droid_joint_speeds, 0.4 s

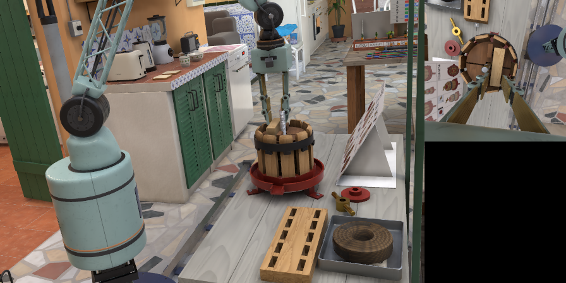R joints 17 24 117 0 38 -67, 641 -181 245, 0 0 -100, -76 65 0, 40. Torso joints 42. Base. Camera 13 -1497 690, 27 91 -33, 94 -32 -13

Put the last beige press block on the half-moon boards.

[0.00, -0.02, -0.01, 0.00, 0.03, 0.00, 0.77, 0.000, 0.000, 0.000, 0.000]
